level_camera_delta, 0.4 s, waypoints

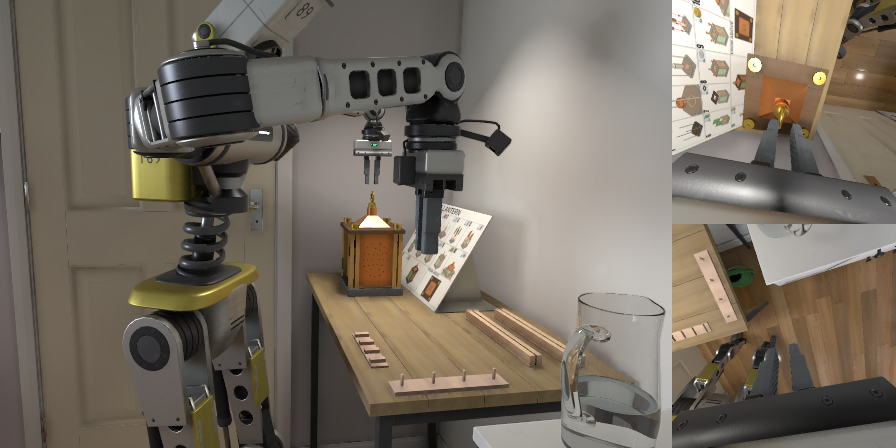R 122 112 616, 0 100 0, 13 0 -99, 16. L 111 74 1461, 0 100 0, -99 0 -10, 17. Base. Camera 1199, 0 14 99, 100 -2 0

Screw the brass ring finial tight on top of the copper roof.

L466483460500500500500 B500500500
